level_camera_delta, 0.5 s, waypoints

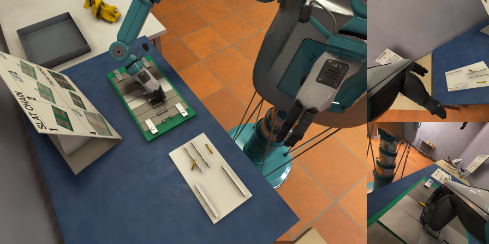R -108 687 507, 24 97 3, 59 -12 -80, 0, tips 19 37 106, 19 54 108, 7 45 63. L 216 380 225, 0 100 0, 50 0 87, 96, tips 15 12 123, 21 -106 124, 4 -106 125. Base. Camera 702, -2 87 49, 100 2 0

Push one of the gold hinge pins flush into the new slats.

R500500500500500500509t498491501i499505500m500500500 L499499500 B500501500
